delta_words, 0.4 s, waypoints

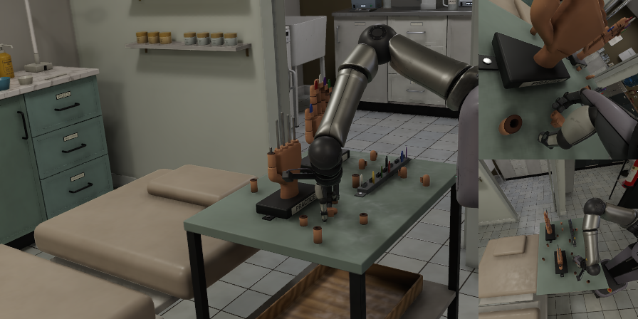R 155 594 1361, 0 100 0, 20 0 98, 45, tips 13 8 104, 21 64 106, 6 68 105, -8 33 54. Base. Camera 1468, -3 31 95, 100 8 0

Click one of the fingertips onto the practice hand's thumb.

R up 7 close 5t500505500i499501500m500498501r500500502 B500500500
